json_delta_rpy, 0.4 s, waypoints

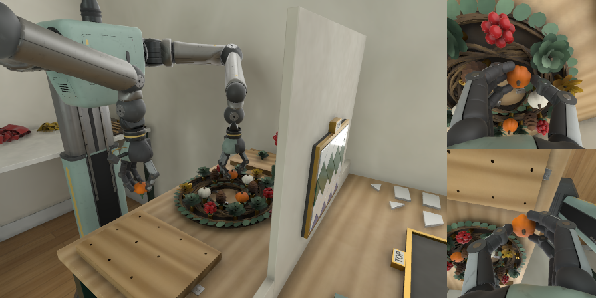R 380 -139 108, 1 1 -100, -98 -18 -1, 36, tips 0 -23 144, 23 18 145, 0 30 147, -23 19 145. L 501 216 39, 0 0 -100, 70 72 0, 41, tips 0 25 143, 23 -20 145, 0 -34 147, -23 -22 145. Base. Camera 946 -581 470, -49 80 -34, 85 52 0

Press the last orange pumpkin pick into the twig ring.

{"right": {"position": {"x": 21.1, "y": 76.7, "z": 17.1}, "rotation": {"roll": -0.1, "pitch": 0.2, "yaw": 0.1}, "grip": 0.17, "thumb": {"thumb_x": 0.0, "thumb_y": 25.9, "thumb_z": -10.7}, "index": {"index_x": 0.0, "index_y": -9.0, "index_z": -2.9}, "middle": {"middle_x": 0.0, "middle_y": -26.6, "middle_z": -8.0}, "ring": {"ring_x": 0.0, "ring_y": -11.0, "ring_z": -3.2}}, "left": {"position": {"x": 1.1, "y": 11.1, "z": 47.6}, "grip": 0.46, "thumb": {"thumb_x": 0.0, "thumb_y": 9.3, "thumb_z": 1.1}, "index": {"index_x": 0.0, "index_y": -12.6, "index_z": 1.6}, "middle": {"middle_x": 0.0, "middle_y": -5.2, "middle_z": -0.5}, "ring": {"ring_x": 0.0, "ring_y": -11.1, "ring_z": 1.1}}}
